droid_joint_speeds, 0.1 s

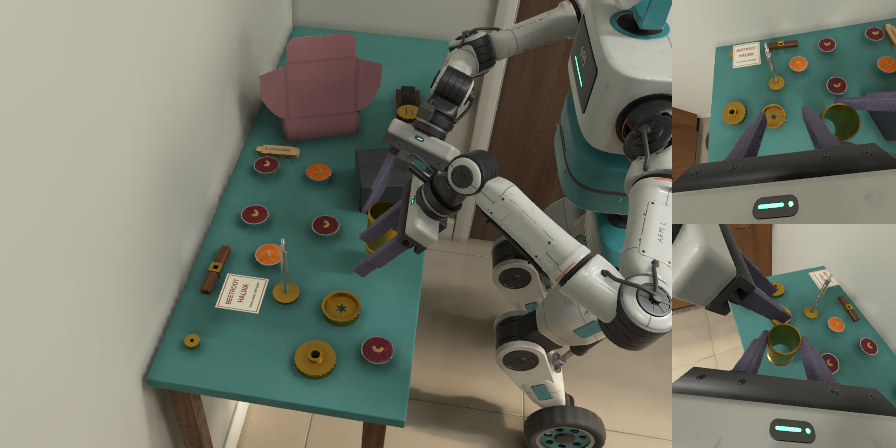R joints 70 -12 -67 80 -135 71 24, 484 273 132, 38 60 -71, 85 -53 0, 57. L joints 45 76 -35 122 -115 76 38, 509 360 127, 59 -3 -81, -4 -100 0, 66. Torso joints 285. Base. Camera 469 1165 1025, 8 -69 -72, -99 -12 1

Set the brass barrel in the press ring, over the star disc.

[0.18, 0.25, 0.22, 0.35, 0.24, 0.30, 0.00, 0.63, 0.00, 0.00, 0.00, 0.00, 0.00, 0.00, 0.00, 0.49, 0.000, 0.000, 0.000, 0.00]
